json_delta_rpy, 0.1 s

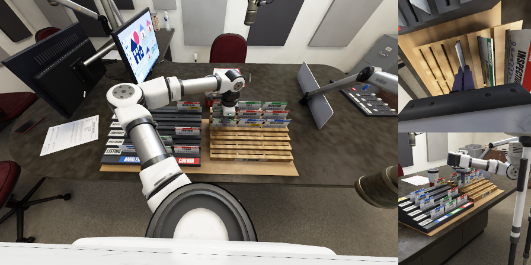R 701 -112 138, 1 0 -100, 100 0 1, 1. Base. Head 2 52. Camera 245 2 633, 61 2 -79, 3 -100 0

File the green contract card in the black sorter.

{"arm": {"position": {"x": 0.0, "y": 0.0, "z": 12.0}, "grip": 0.00}}
